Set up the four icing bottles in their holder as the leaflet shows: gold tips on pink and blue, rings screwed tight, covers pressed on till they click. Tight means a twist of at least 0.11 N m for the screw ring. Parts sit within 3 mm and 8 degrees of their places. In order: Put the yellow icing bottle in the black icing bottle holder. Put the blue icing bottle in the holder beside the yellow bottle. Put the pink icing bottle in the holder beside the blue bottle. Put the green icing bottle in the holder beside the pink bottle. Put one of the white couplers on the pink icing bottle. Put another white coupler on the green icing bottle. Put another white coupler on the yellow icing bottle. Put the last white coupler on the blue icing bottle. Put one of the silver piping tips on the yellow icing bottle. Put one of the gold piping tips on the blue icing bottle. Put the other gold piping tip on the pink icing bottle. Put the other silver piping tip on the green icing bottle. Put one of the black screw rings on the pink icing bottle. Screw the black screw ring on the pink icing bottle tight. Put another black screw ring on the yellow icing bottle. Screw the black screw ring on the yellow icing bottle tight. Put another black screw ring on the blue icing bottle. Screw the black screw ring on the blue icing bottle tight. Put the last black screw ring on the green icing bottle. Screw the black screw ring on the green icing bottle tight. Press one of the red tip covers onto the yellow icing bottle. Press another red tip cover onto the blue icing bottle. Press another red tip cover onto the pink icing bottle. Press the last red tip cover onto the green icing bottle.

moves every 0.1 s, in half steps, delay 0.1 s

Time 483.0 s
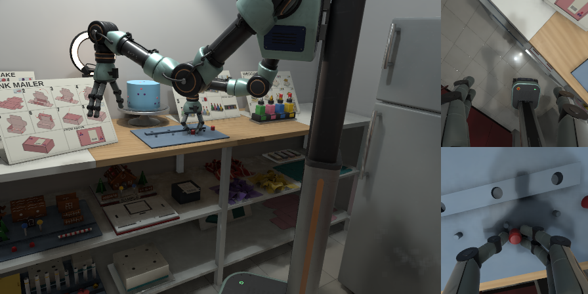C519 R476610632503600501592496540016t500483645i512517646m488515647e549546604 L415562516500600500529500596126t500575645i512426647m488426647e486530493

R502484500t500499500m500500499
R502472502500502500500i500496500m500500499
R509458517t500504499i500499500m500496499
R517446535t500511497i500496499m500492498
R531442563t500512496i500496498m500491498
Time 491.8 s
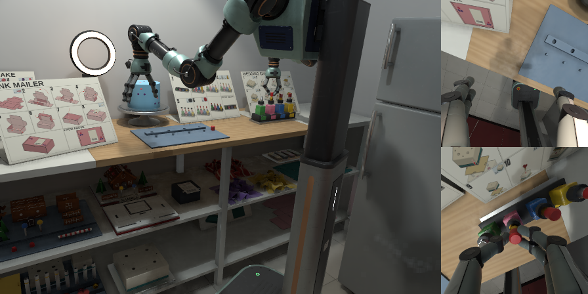C519 R582575729504600501599496514011t500485645i512513646m488513647e612513656 L428562578500600500559500581126t500575645i512426647m488426647e487530531

R501506496
R499508496
R500506498
R502504498
R501504496
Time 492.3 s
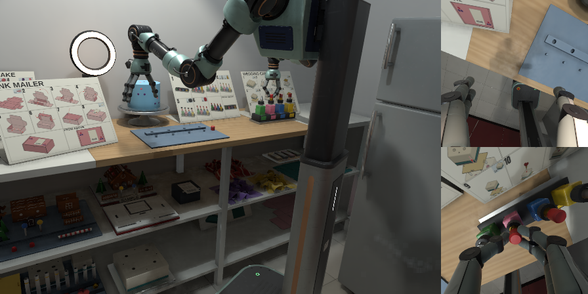C519 R582577730504600501599496514011t500485645i512513646m488513647e611514655 L428562578500600500559500581126t500575645i512426647m488426647e487530531

hold
hold
hold
R502500498500498500500t500506498i500497499m500493497
Rt500500501i500499500m500499500
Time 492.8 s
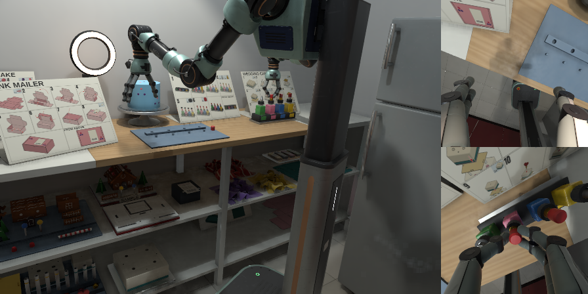C519 R582577729504600501599496514011t500485645i512513646m488513647e611514655 L428562578500600500559500581126t500575645i512426647m488426647e487530532

Rt500498500i500502500m500501500
Rt500497500i500503500m500503500
R501490496t500497499i500504500m500504500
R499474494t500492500i500509500m500509500
R491460487t500493500m500509500
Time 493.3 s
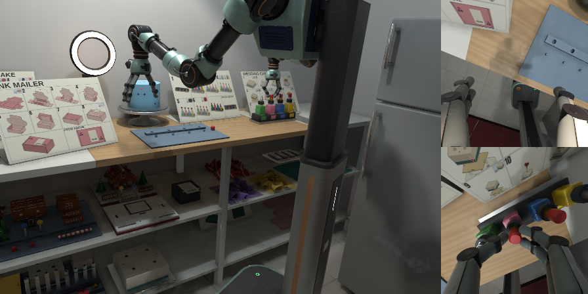C519 R582576729504600501599496515018t500481646i512516646m488516647e611514655 L428562578500600500559500581126t500575645i512426647m488426647e487530532

R479454476500502500500t500495500
R457462455m500503500
R434474435
R422496423
R415514419
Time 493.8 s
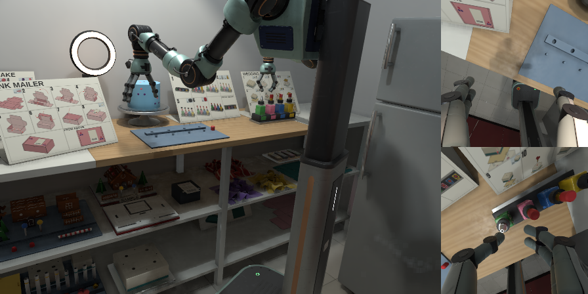C519 R568568717504600502599496514032t500475646i512523646m488524647e614517653 L428562578500600500559500581126t500575645i512426647m488426647e487530531

R413528419
R411534418
R413536419
R413534419
R413534417
